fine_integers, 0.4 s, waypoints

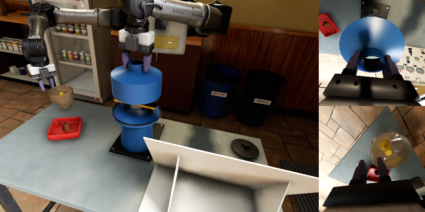R 415 -496 140, 0 0 -100, -69 73 0, 29. L 592 -56 340, 0 0 -100, 23 97 0, 57. Camera 1156 25 552, -84 0 -54, -4 100 6
41534,-49610,14020,-11593,29191,11,2894,59198,-5575,33981,-3694,-31177,25,5661

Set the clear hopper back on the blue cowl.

41505,-49634,8416,-11636,29180,-2,2894,59483,-4319,31651,-3680,-31054,1511,4594
